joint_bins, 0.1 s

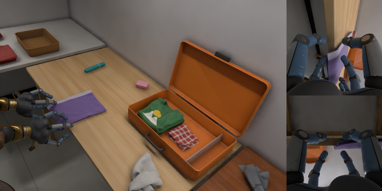R joints 82 26 -140 89 -58 -49 53, 611 -98 2, 91 3 -41, 27 71 65, 66, tips 0 -43 179, 45 0 178, 0 43 179, -43 0 179. L joints 64 35 -139 89 -52 -59 -27, 613 109 2, 91 -4 -40, 31 70 65, 68, tips 0 43 178, 45 0 178, 0 -45 178, -44 0 178. Torso joints 500. Base. Camera 365 -920 850, 54 58 -61, 77 -63 8

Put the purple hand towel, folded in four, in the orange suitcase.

128 128 127 129 128 127 128 76 128 129 128 127 128 128 128 127 128 129 128 128 128 128 128 129 128 127 127 79 128 130 130 131 128 130 128 125 130 125 128 130 128 128 128 128
